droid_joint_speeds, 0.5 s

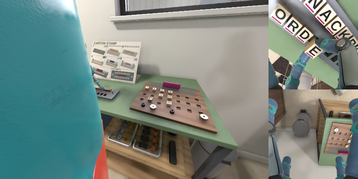R joints 99 38 -52 83 102 -116 -19, 450 -108 410, 0 0 -100, 0 100 0, 126, tips 0 -73 123, 72 0 123, 0 72 123, -72 0 123. L joints 45 123 -108 121 -88 27 44, 128 589 49, 0 0 -100, 75 66 0, 18, tips 0 16 122, 96 0 108, 0 -15 123, -86 0 117. Torso joints 472. Base. Head 60 30. Camera 122 78 290, 43 75 -50, 87 -50 0

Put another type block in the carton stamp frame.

[0.00, 0.00, 0.00, 0.00, 0.00, 0.00, 0.00, 0.00, 0.000, 0.000, 0.000, 0.000, 0.000, 0.000, 0.000, 0.000, 0.000, 0.000, 0.000, 0.000, -0.03, -0.06, -0.03, -0.02, -0.10, -0.09, 0.10, 0.97, 0.000, 0.000, 0.000, 0.000, 0.000, 0.000, 0.000, 0.000, 0.000, 0.000, 0.000, 0.000, 0.000, 0.000, 0.000, 0.000, 0.00, 0.00]
